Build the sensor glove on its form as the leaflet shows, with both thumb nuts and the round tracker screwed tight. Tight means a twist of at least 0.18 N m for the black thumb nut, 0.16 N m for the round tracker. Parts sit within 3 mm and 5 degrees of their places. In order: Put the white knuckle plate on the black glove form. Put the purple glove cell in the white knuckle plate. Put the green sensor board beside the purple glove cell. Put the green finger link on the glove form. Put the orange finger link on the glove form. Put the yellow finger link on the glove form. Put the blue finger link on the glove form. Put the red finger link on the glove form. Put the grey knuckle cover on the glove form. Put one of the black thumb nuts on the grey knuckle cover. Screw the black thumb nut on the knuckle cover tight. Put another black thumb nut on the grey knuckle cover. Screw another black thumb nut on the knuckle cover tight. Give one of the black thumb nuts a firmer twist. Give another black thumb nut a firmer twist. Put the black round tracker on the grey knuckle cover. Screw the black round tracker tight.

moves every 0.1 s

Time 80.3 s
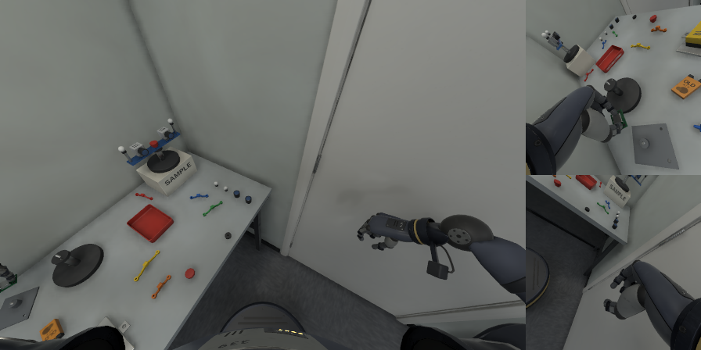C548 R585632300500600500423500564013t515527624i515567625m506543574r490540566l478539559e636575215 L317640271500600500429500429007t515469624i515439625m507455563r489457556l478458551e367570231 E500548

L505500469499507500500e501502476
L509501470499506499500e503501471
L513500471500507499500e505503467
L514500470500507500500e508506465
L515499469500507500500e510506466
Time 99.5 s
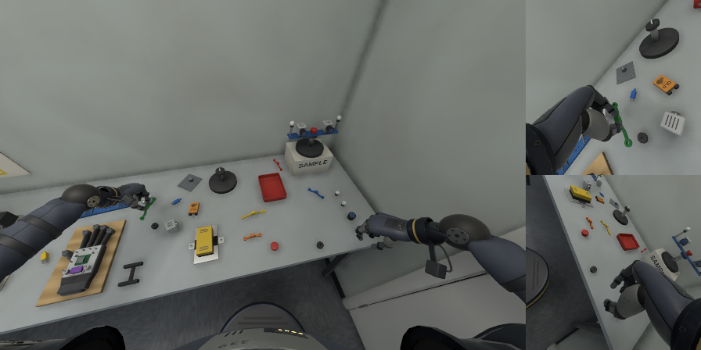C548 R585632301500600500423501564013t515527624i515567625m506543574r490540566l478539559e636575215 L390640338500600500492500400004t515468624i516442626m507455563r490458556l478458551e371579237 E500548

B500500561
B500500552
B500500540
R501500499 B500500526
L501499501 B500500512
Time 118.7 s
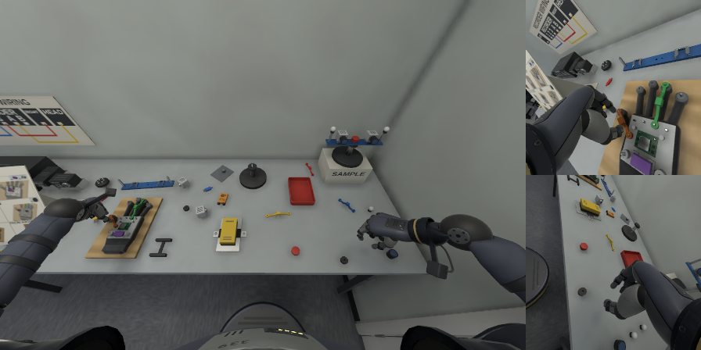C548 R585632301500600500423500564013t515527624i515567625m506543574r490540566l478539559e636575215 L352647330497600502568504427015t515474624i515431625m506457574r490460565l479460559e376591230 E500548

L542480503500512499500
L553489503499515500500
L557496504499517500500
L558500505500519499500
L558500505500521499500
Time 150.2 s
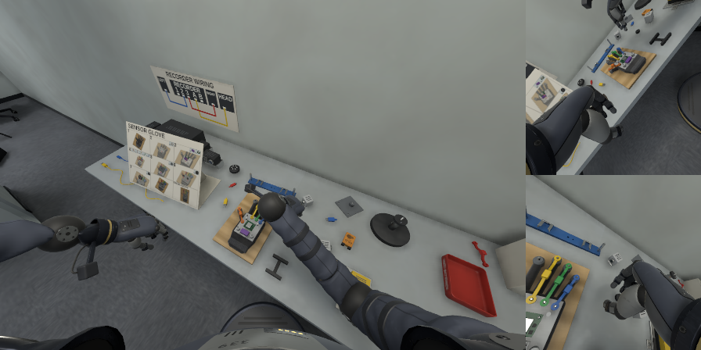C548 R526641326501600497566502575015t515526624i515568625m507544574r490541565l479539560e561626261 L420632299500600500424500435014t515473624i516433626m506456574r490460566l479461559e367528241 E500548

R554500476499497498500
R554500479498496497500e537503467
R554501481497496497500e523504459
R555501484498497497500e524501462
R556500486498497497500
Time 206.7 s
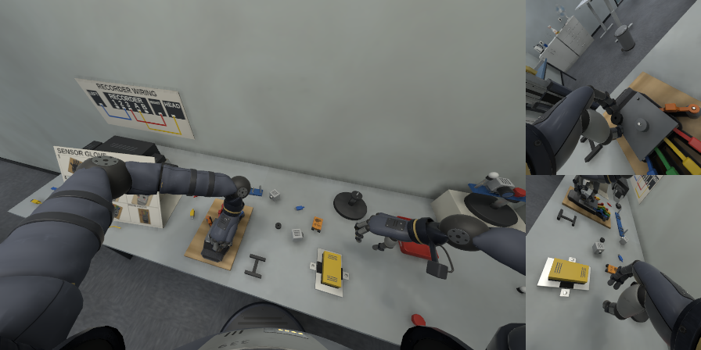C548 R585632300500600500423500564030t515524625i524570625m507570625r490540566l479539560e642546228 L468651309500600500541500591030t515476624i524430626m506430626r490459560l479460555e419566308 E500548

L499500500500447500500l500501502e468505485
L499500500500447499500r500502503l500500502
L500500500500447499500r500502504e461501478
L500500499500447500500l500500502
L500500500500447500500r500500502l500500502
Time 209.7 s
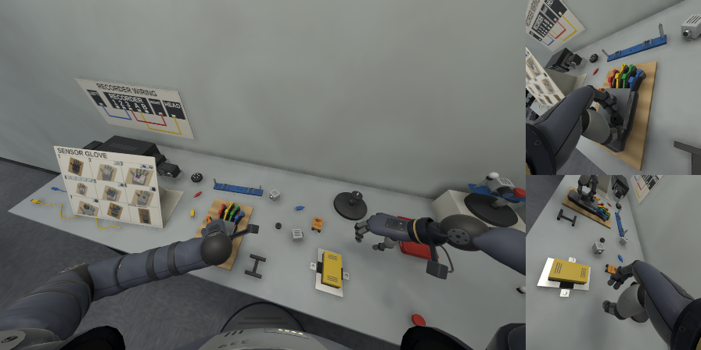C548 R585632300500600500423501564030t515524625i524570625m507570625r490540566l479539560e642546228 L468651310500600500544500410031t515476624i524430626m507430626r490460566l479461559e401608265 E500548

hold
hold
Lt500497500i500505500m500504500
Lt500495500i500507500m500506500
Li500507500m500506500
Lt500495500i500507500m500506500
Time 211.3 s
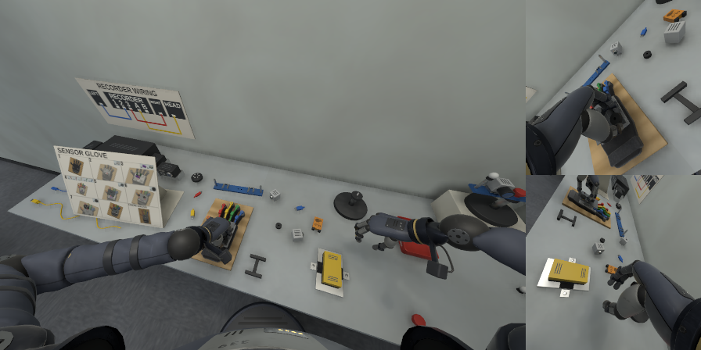C548 R585632300500600500423501564030t515524625i524570625m507570625r490540566l479539560e642546228 L468651309499600500453499412017t516471624i525439625m506438625r491460560l479460554e381587264 E500548

L500500500500545499500t500485496r500499497l500500498
L500500500500539499500
L500499501499536499500
L500499501499534499500r499499499l500499499e505471527
L500500501500532499500
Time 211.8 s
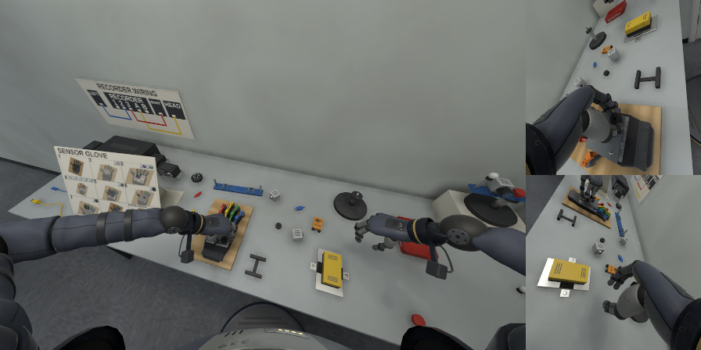C548 R585632300500600500423501564030t515524625i524570625m507570625r490540566l479539560e642546229 L468651309499600500405499468017t516471624i525439625m506438625r490459557l479460552e379570273 E500548

L499500502500530500500
L499500502500533501500t499485496m500506498r500499499l500499499
L500499501500539500500
L500499501499543499500
L500500501499547500500
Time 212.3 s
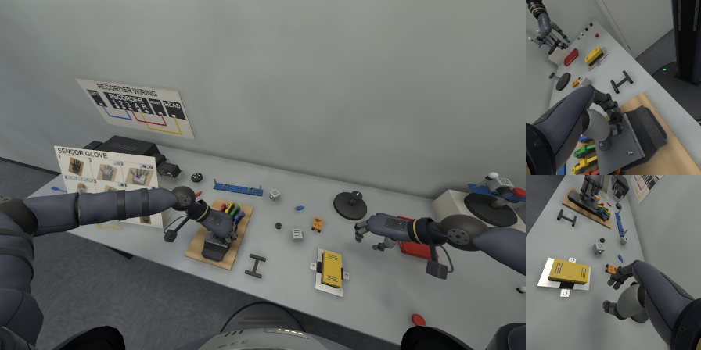C548 R585632301500600500423501564030t515524625i524570625m507570625r490540566l479539560e642546229 L468651309500600500406500535017t516470624i525438626m506438625r490458556l478458551e386569284 E500548

L501500501500551500500
L501499501500553500500
L501499501500554501500e539501531
L501500501500554501500t498486496i497510497r500499500
L501499501500553501500e540495526
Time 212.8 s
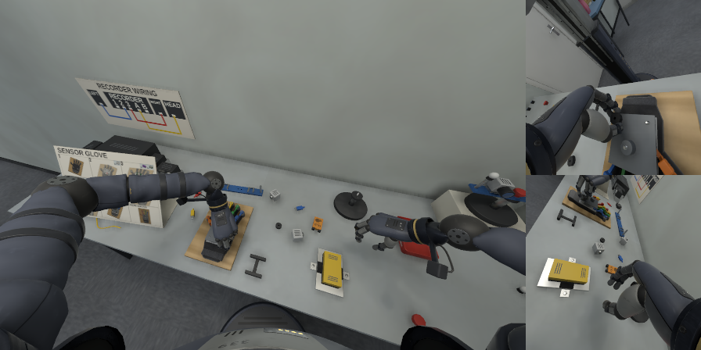C548 R585632300501600500423501564030t515524625i524570625m507570625r490540566l479539560e642546228 L468651309501600501478500598017t516470624i525438626m506438625r490458556l478458551e404571299 E500548

L501499501500553501500
L501499501500554501500
L501499501500554501500e532493515
L501499500500550501500
L501499500501531501500
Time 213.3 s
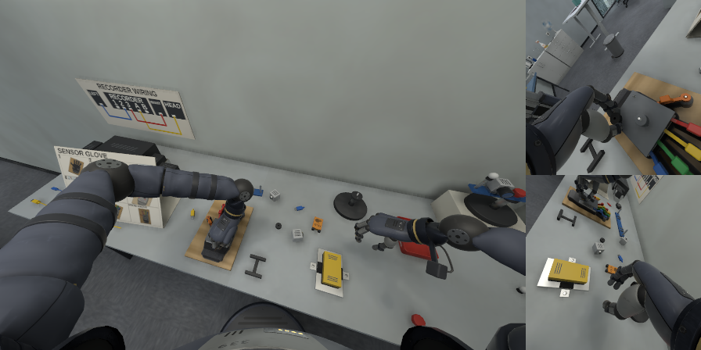C548 R585632300500600500423501564030t515524625i524570625m507570625r490540566l479539560e642546229 L468651310501600500570500572017t515470624i524438626m506438626r490457556l478458551e421568308 E500548

hold
L501499500500502501500
hold
hold
Lt499490497i499508498m500505498
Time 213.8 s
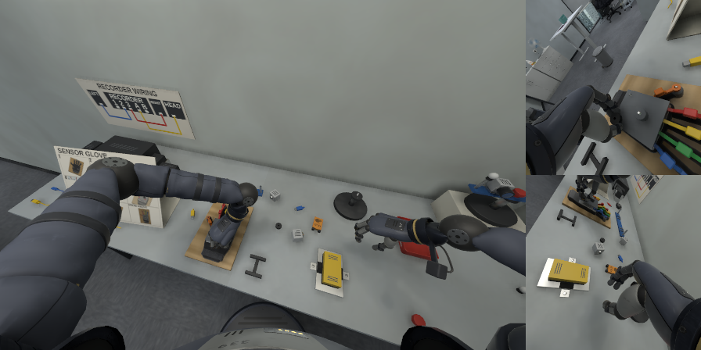C548 R585632300500600500423501564030t515524625i524570625m507570625r490540566l479539560e642546228 L468651310500600500576500565017t515470624i524438626m506438626r490457556l478458551e423568308 E500548

Lt499497499i500503499m500502499
Lt500501500i500499500m500499500
L500500500t500502500i499498500m500498500
Lt500503500i499497500m500497500
L500500500500496500500t500504500i499496500m500496500
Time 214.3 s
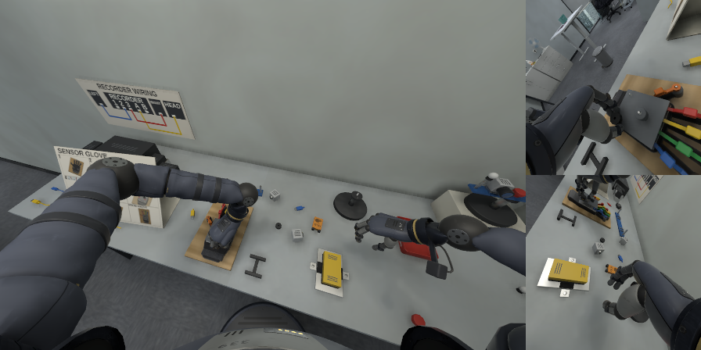C548 R585632300500600500423501564030t515524625i524570625m507570625r490540566l479539560e642546229 L468651310500600500576500565024t515473624i524435626m506434626r490457556l478458551e422568309 E500548

L500500500500477500500t500504500i500493499m500494500r500502503l500502504
L499500500500457500500i500495499m500496499r500502506l500501503e481506492
L498500500500449500500t500501500i500498500r500500505l501502506
L499500500500448500500r500500503l500500503
L500500500500447500500i500501500r500500502l500500503e465504481
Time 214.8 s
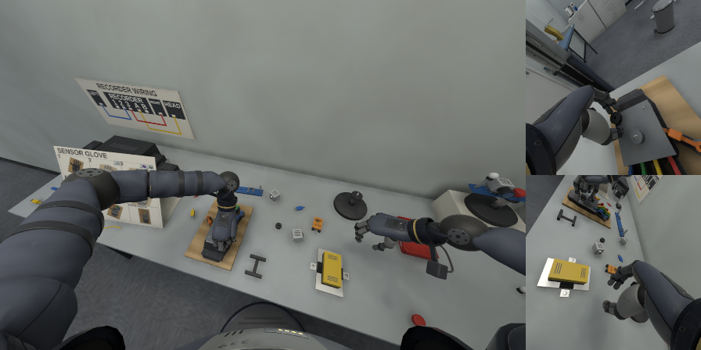C548 R585632300500600500423501564030t515524625i524570625m507570625r490540566l479539560e642546228 L468651310499600500502500600032t515476624i524430626m506430625r490459562l478460557e412571303 E500548

L500500499501447499500r500500502l500500502
L500500500501447499500r500500502e461501474
L499500500500447499500r500500502
L499500500500447499500l501500501
L499500499501448499500r500501501e466494469
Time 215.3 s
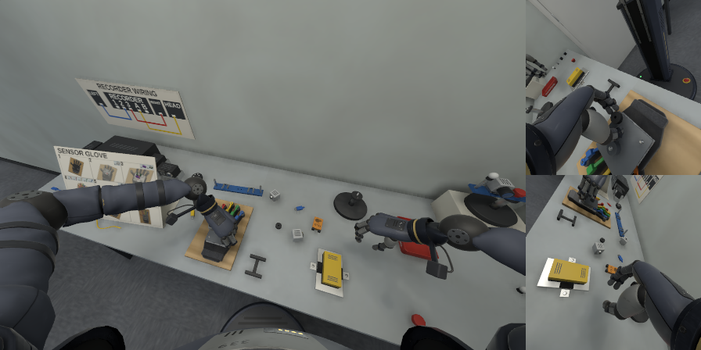C548 R585632300500600500423501564030t515524625i524570625m507570625r490540566l479539560e642546228 L468651310499600500416499554031t515476624i524430625m506430625r490459565l479460559e392572289 E500548

L500499499501452499500r500501501l500501501
L500499499500456500500
L500501499500460500500
L501500499501464499500
L501499498500466499500e488511477
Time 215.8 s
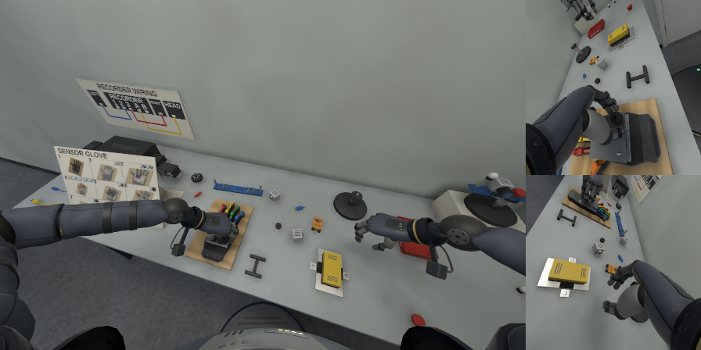C548 R585633300500600500423501564030t515524625i524570625m507570625r490540566l479539560e642546229 L468651310499600500402499480031t515476624i524430625m506430625r490460566l478461560e380568277 E500548

L501499498500466499500e490527469
L500500499501464500500e494533468
L499500500501462500500
L500500501500458500500
L501500502500452501500
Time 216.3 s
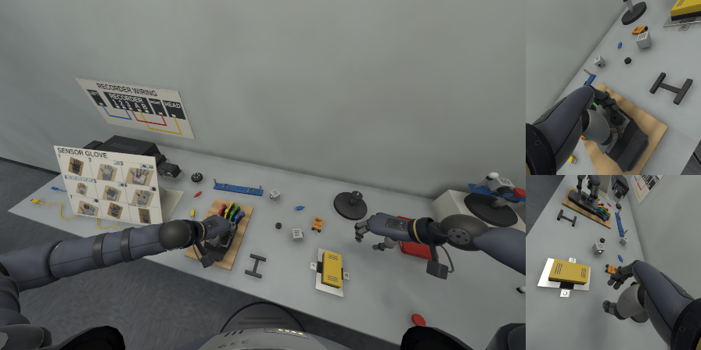C548 R585632300500600500423501564030t515524625i524570625m507570625r490540566l479539560e642546229 L468651309500600499441499419031t515476624i524430625m506430625r490460566l478461560e379583263 E500548

L501500502501449501500
L500500501501448500500
L500500500500447501500e540546502
L500500499500446501500
L500501499500458501500
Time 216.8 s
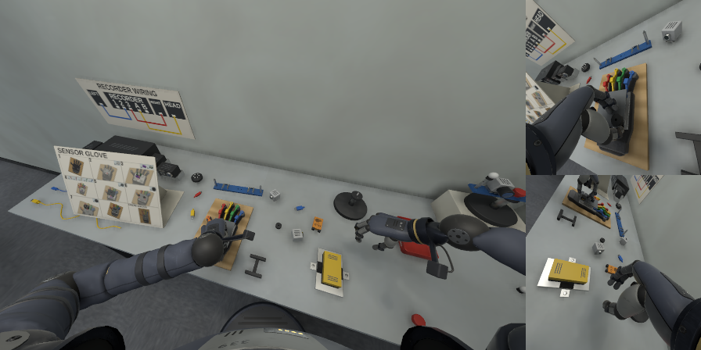C548 R585632300500600500423501564030t515524625i524570625m507570625r490540566l479539560e642546228 L468651310502600501535500406031t515476624i524430625m506430625r490460566l478461560e397607261 E500548

L501501498499480502500
L500501499
hold
hold
hold
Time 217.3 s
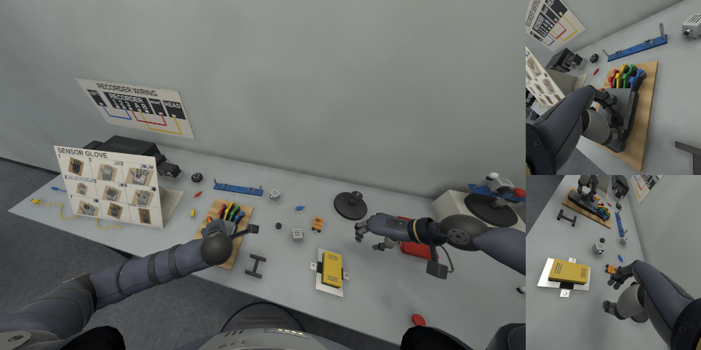C548 R585632300500600500423501564030t515524625i524570625m507570625r490540566l479539560e642546228 L468651310500600500544500410031t515476624i524430625m506430625r490460566l478461560e403612261 E500548

Lt500496500i500504500m500503501
Lt500495500i500505500m500504501
Lt500495500i500505500m500505500
Lt500495500i500505500m500506500
Lt500501500i500505500m500506500
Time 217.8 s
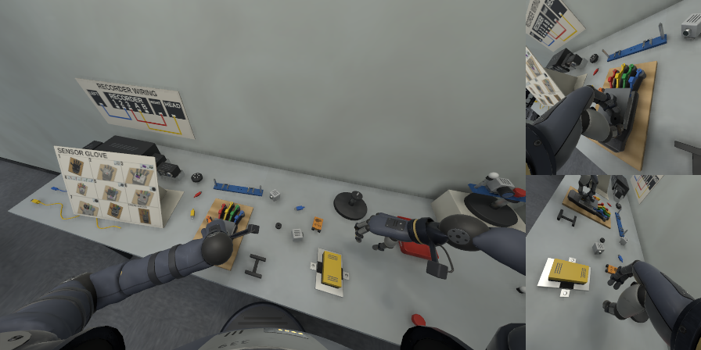C548 R585632300500600500423501564030t515524625i524570625m507570625r490540566l479539560e642546229 L468651310500600500544500410021t515472625i524437626m506436626r490460566l478461560e403612261 E500548

Lt500501500i500506500m500505500
Lt500495499i500502499m500501499
L500500500500504500500t501488497i499502498m500503498r500500499l501499498
L500500499500523500500t501483495i499504498m500505497r500500497e476481501
L500500500500543500500t501484495i499506498m500506497l501499497
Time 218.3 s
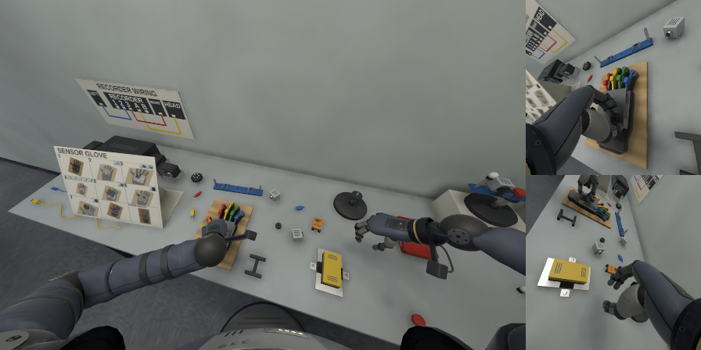C548 R585632301500600500423500564030t515524625i524570625m507570625r490540566l479539560e642546229 L468651310499600500521500402018t516471624i524438625m506437625r490460564l479460558e398608261 E500548

L500500501500551499500t501485496r500500497
L499499501500553499500r500500497l500500498e459452499
L499499500500553499500r500500497l500500498
L500500500499551499500t499486496r500500497l500500498
L500500500500546499500
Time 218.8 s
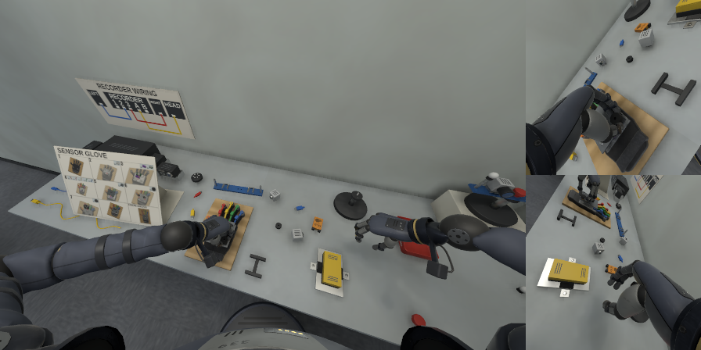C548 R585632300500600500423501564030t515524625i524570625m507570625r490540566l479539560e642546228 L468651309499600500431499428017t516470624i524439625m506437625r491460559l479460554e379585262 E500548

L500499500500541499500r500499497l500499498
L500499500500538499500e500470525
L499500501500535499500
L499500501500533500500m500507497r499499499l500499498
L500499501499533500500
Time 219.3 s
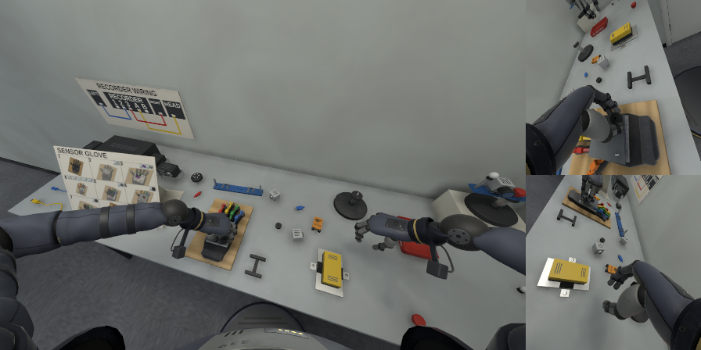C548 R585632300500600500423500564030t515524625i524570625m507570625r490540566l479539560e642546228 L468651309499600501401499488017t516470624i524438625m506437625r490458557l478458552e379571274 E500548

L500500501499538500500
L500500501500542500500r500499499
L500499501500546500500
L500499501499550500500
L500499501499553500500e535503533
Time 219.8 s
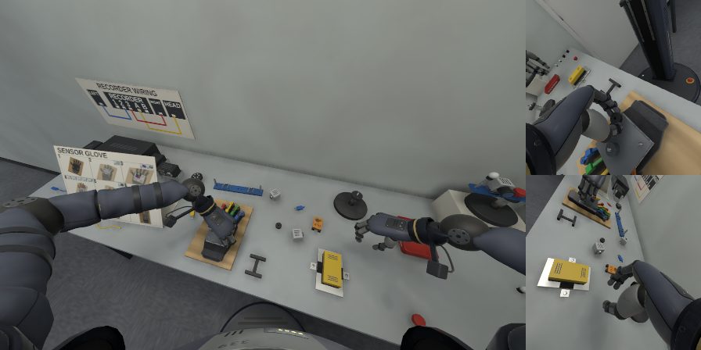C548 R585632300501600500423501564030t515524625i524570625m507570625r490540566l479539560e642546228 L468651309500600500426500567017t516470624i524438625m507437625r490458556l478458551e390574286 E500548

L500499501500554500500
L500499501500554501500
L500499501500553501500e539497528
L500499500500553501500
L500499500500554501500e537489523
